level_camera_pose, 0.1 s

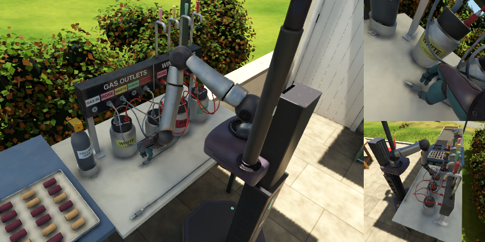R -135 945 881, -4 100 -4, -69 0 72, 20, tips 15 29 124, 24 64 125, 6 64 125, -10 40 66, -21 39 60. Base. Camera 993, 3 62 78, 100 -5 0
R466736470496600496431500572020t500500500i500500500m500500500r500500500l500500500 B500500500

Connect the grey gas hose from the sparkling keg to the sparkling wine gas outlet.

R467738471496600496431500572020
